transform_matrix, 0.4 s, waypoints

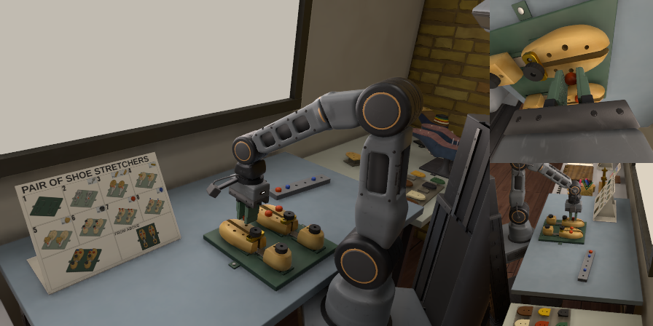R 324 -175 81, 0 0 -100, 71 -71 0, 18. Base. Camera 306 690 600, 3 -92 -40, -100 -6 5
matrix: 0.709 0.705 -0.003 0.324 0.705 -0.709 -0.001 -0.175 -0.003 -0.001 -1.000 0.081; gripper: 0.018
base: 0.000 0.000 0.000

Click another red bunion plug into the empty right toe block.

matrix: 0.703 0.711 -0.003 0.323 0.711 -0.703 -0.001 -0.175 -0.003 -0.001 -1.000 0.074; gripper: 0.010
